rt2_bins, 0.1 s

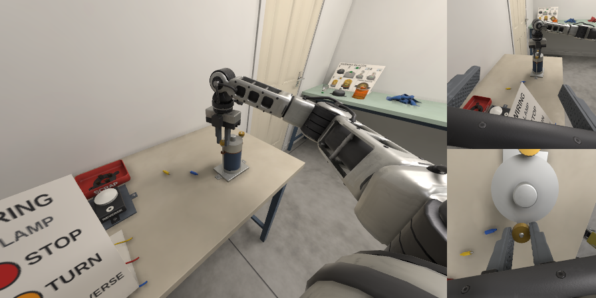R 524 -267 174, 0 0 -100, -87 -49 0, 23. L 332 315 444, 45 -87 -18, -87 -40 -29, 110. Base. Head -29 36. Camera 117 -43 476, 71 -39 -59, -49 -87 0

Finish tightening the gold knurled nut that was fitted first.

0 128 128 128 128 128 97 255 128 128 128 128 128 128 0 128 128 128 128 128
